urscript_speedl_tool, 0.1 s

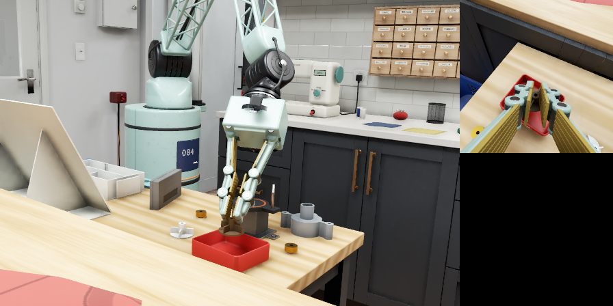R 17 279 882, -22 73 -65, -95 -1 30, 13. Camera 1196, 1 19 98, 100 -4 0

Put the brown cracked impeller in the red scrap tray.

speedl(in_tool([-0.001, -0.001, 0.020, 0.00, 0.00, 0.00]), a=5)
rq_move(255)
